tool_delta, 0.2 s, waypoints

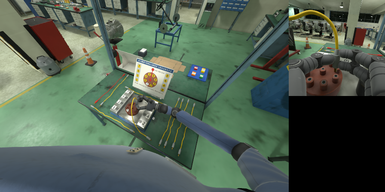R -74 735 494, -93 6 36, 36 -3 93, 8, tips 0 -17 159, 15 13 160, -15 14 160. Base. Head 20 53. Camera 1718, 0 80 60, 100 0 0

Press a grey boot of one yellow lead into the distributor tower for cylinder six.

R494500512499500500492t500518489i500485490m500484491 B500500500
